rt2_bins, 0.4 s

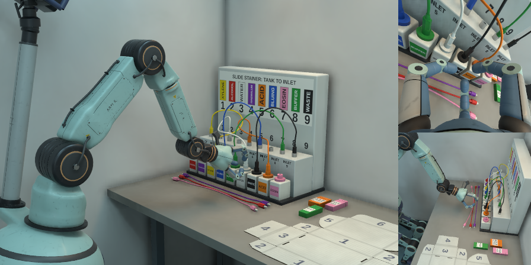R 636 -2 123, 91 -5 -41, -1 -99 10, 31, tips 0 -23 133, 20 12 133, -20 12 133. Base. Camera -595 -1218 610, 63 75 -21, 76 -65 0

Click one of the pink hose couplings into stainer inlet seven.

0 109 89 105 71 194 151 198 128 128 128 128 128 128 128 128 128 128 128 128
